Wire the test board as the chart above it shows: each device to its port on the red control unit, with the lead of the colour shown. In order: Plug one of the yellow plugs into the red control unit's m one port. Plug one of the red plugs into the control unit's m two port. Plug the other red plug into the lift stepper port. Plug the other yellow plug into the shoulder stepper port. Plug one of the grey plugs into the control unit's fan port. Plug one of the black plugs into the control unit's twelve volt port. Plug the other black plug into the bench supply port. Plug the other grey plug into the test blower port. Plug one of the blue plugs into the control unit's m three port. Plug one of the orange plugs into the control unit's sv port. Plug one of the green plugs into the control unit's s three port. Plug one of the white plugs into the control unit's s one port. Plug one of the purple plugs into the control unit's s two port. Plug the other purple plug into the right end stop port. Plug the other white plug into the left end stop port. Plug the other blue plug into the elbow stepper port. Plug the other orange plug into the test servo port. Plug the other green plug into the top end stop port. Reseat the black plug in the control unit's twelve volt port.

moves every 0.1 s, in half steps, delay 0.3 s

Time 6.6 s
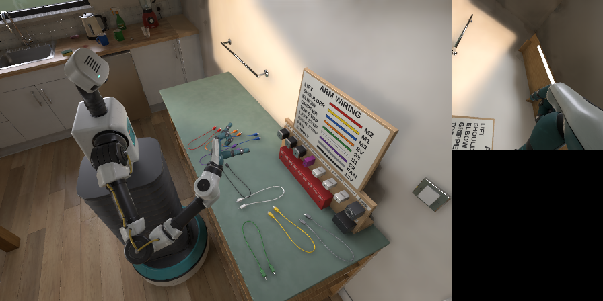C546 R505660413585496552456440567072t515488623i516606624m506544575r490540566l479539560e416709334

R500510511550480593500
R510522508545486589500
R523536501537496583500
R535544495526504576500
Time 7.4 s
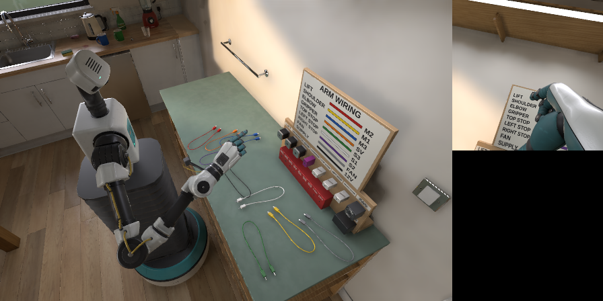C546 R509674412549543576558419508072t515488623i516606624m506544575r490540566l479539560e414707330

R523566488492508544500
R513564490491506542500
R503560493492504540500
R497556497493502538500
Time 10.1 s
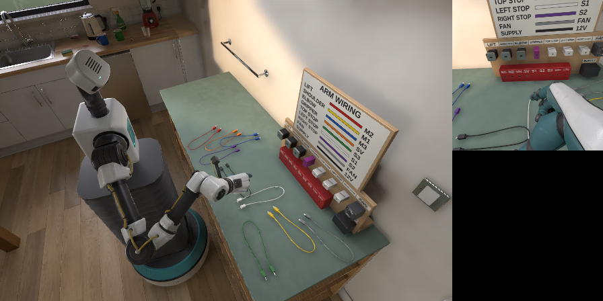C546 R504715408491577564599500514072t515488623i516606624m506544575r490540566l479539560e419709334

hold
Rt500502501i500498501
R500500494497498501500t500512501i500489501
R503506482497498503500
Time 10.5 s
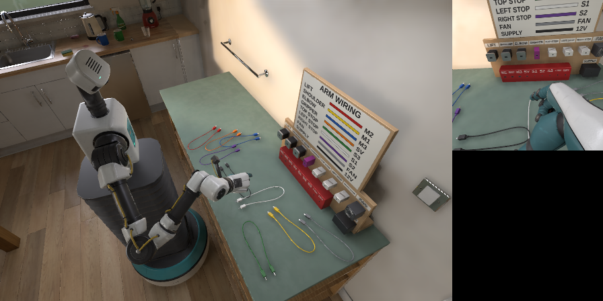C546 R504715408491577564599500514072t515488623i516606624m506544575r490540566l479539560e419709335

R508514460491496505500t500513501i499486501
R512524440489492506500i499487500
R517532418487490510500t500505498i500487500
R520538406487488510500t500509500i500489500
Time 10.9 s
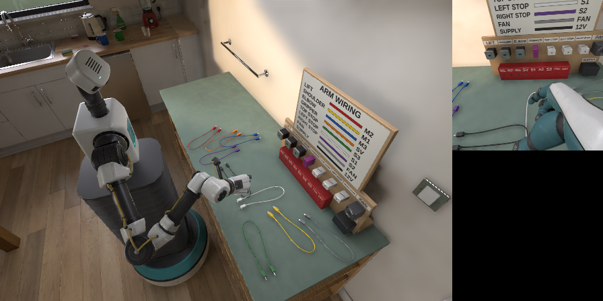C546 R504717404488578561599503516053t515501626i515593625m506544575r490540566l479539560e419705331

R520538400490488509500t500511500i500488500
R520540400492488508500t500512500i500488500
R520540400496490505500t500510500i500495500
R519540399499490502500t500509500i500495500
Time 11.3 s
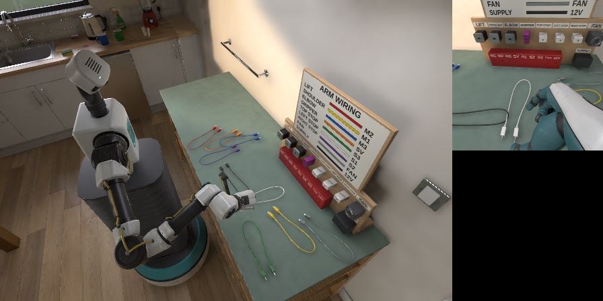C546 R507725384478582553597511523035t515510625i515578626m506544575r490540566l479539560e419692324

R517538403501492498500t500509500i500497500
R515534413502494496500t500505499i501490498m500500499l500500499
R510526435502496496500t500501500i500498500m501500500
R505516457t500507499i500493499m500500499
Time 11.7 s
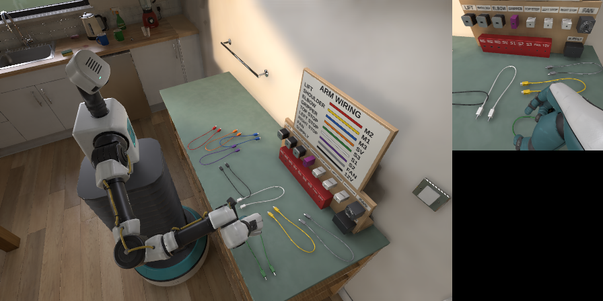C546 R511734363473581551595513530020t515522625i515570626m506543574r490540566l479539560e421691324

R502506479501498498500t500499500i499503501m500500501
Rt500501500
R497498501
hold
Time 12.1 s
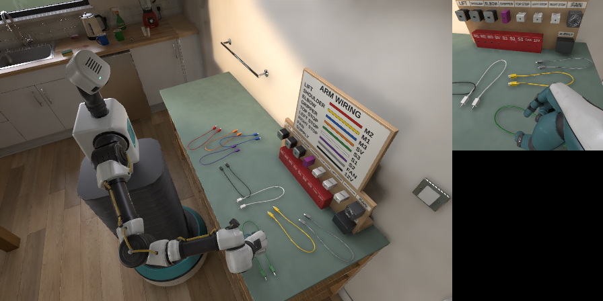C546 R513738353473581552594511532011t515527624i515564625m506543574r490540566l479539559e423693326

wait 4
R497496501
hold
hold
B500499502
B500496511
B499490527
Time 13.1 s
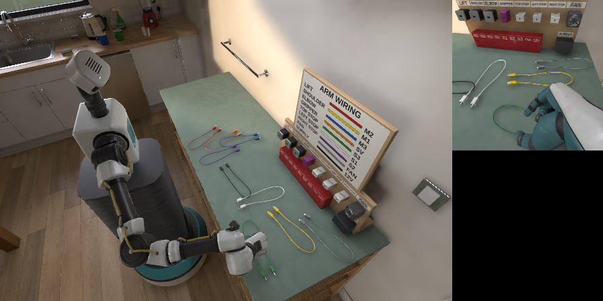C546 R513738352473581552594510532015t515525624i515567626m506543575r490540566l479539559e423693326

B499484543
B499480555
R500498500 B499477563
B499475568
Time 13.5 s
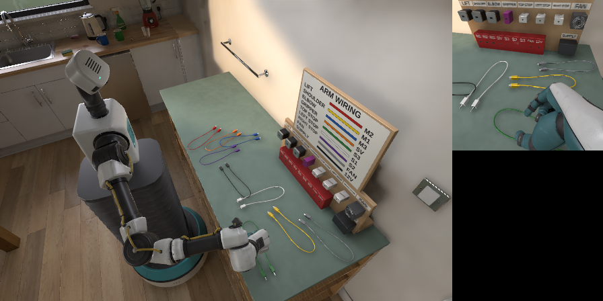C546 R518738358471581550592510537015t515525624i515567626m506543575r490540566l479539559e432693326

B499475567
B499477563
B499481552
B499486537
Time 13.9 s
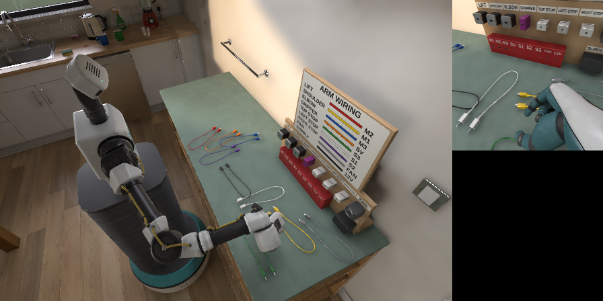C546 R533738376461581544583510554015t515525624i515567626m506543575r490540566l479539559e455693330

B499492522
hold
hold
hold
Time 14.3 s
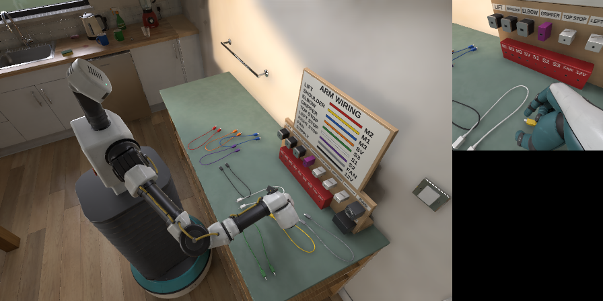C546 R542738393455581538575511566015t515525624i515568626m506543575r490540566l479539559e469693334

hold
hold
hold
hold
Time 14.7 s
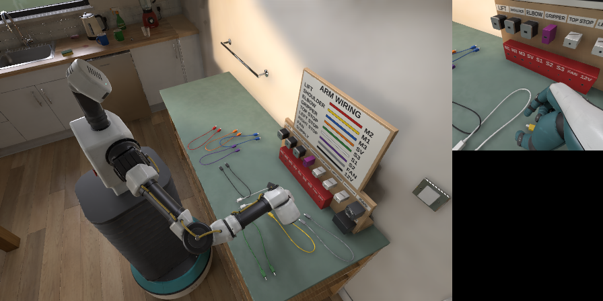C546 R541738393456581537575510566015t515525624i515568626m506543575r490540566l479539559e469693334

hold
R499500493501500498500
R503504482503500497500
R510510467506500496500
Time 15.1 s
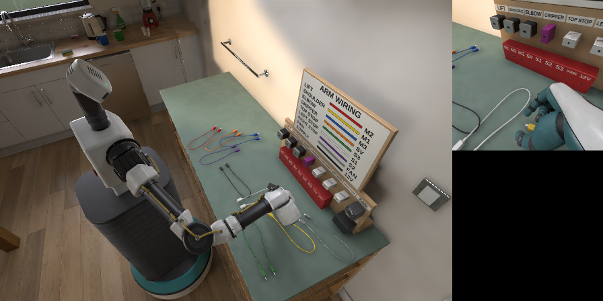C546 R542738393455581538575510566015t515525624i515568626m506543575r490540566l479539559e469693334

R517516455507498494500
R518520447508498492500
R517520451508498492500
R512514462
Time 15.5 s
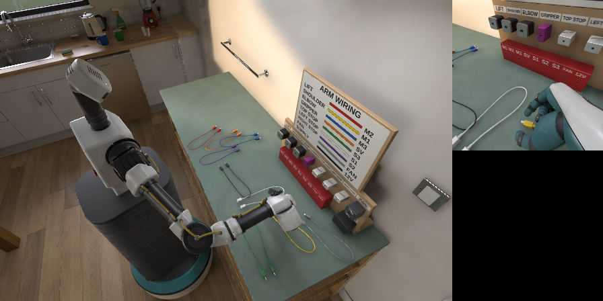C546 R544741387458581540575506566015t515525624i515568626m506543575r490540566l479539559e469693334

R505506478503500497500
R499502491
R497498497
hold
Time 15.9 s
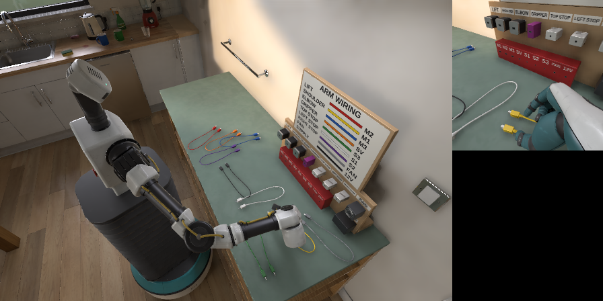C546 R547744379460581543574501567015t515525624i515568626m506543575r490540566l479539559e470693336

hold
R493504506
R489514515
R482530527
R476542536
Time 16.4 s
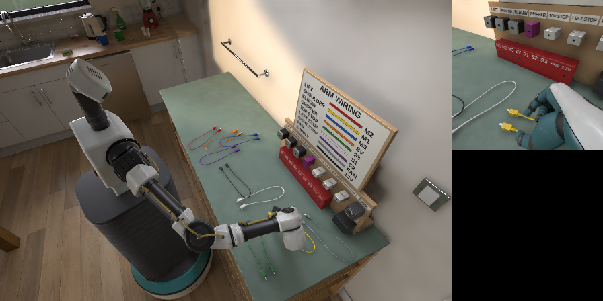C546 R547745378461581544574500567015t515525624i515568626m506543575r490540566l479539559e470694336

R474548535
R479544528
R485538520
R491530511
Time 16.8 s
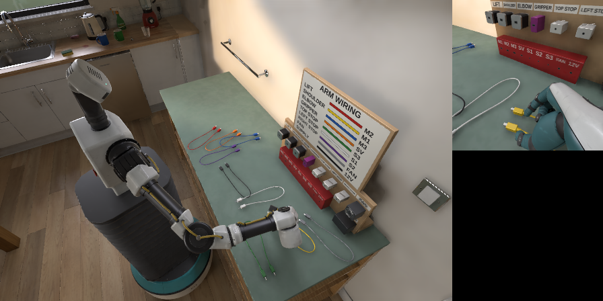C546 R544752384460581543574500567015t515525624i515568626m506543575r490540566l479539559e468699337

R493520506
R494510504
hold
hold
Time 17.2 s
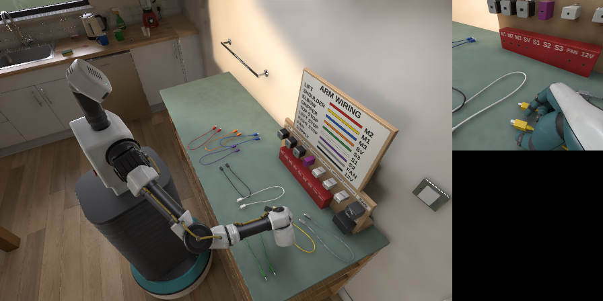C546 R542761387460581544574500567015t515525624i515568626m506543575r490540566l479539559e467703339

hold
R498498499t500505500i500495500
R497498501501502498500
R497498501i500494500
Rt499504500i500494500
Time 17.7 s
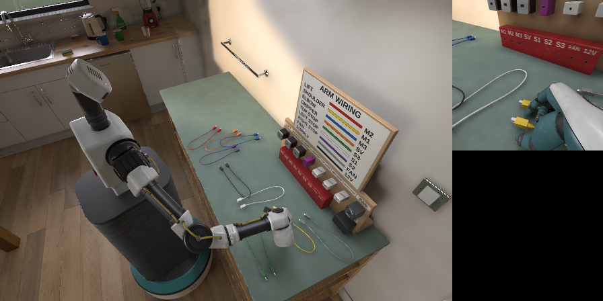C546 R542762388461581544574500567014t515526624i515567626m506543575r490540566l479539559e467704340

Rt499504500i501494500
Rt499504500i501493500
Rt499505500i501493500
Rt499501500i500497500
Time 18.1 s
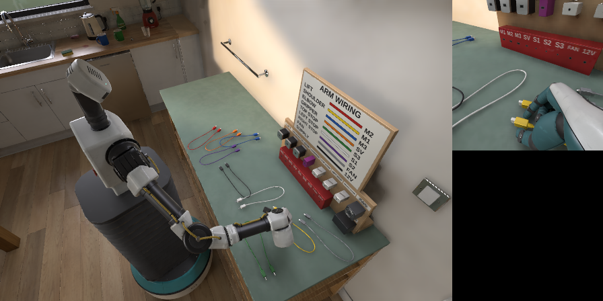C546 R542762388461581544575499566005t516531625i515560626m506543575r490540566l479539559e466703339

Rt500512496i502488495m500500498r500500499
Rt501523491i504477489m500500497r500500497l500500498
Rt503532485i506470483m500500497l501500497
Ri505471484m500500497r500500497
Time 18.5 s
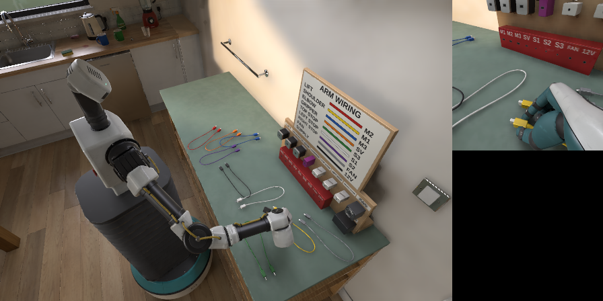C546 R542762388461581544575499566003t516532625i516557627m506543575r490540566l479539559e466703339

Rt502528488i504473486m500500497r500500497l501501497
R497494501t501519493i503481492m500500497
R497488501t501514496i502486495m500500497r500500497l500500498
R497472501m500500497r500501497l500500498
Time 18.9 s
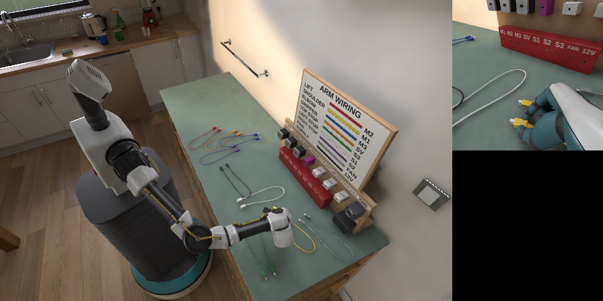C546 R542762388461581544575500566000t516534624i517556626m506544571r490540562l479539556e466703339

R497452501499500502500i503485494m500500497l500500498
R496438498493504506500
R494436498487510510500m500500497r500501498l500501498
R493444497479516515500t502517494i502484493
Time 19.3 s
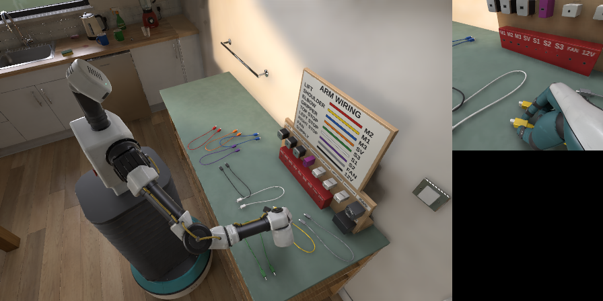C546 R542757388461581544575500566001t516534624i517556626m506544567r490540559l479540553e466701336

R491458496472524521500t502520493i502481492m500501498
R492468494467532521500t503523491i503478490m500501498r500501499l500501499
R496474494466536518500t503525490i504475489
R500476494468540515500t504528488i506473487r499502499
